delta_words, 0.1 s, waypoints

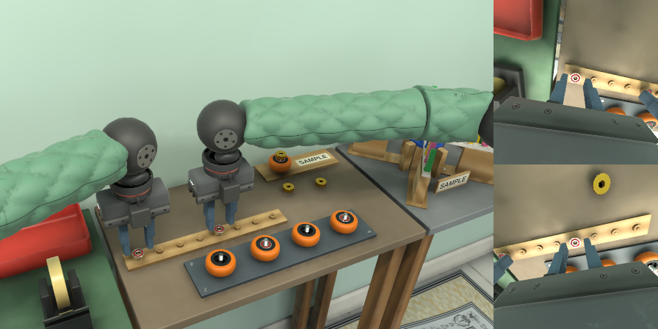R -17 625 700, 0 100 0, 89 0 45, 31. L -160 625 628, 0 100 0, 89 0 45, 31. Camera 667, 3 57 82, 100 -6 0

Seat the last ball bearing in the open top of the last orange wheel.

R down 16 tipaway 0 L down 16 ccw 1
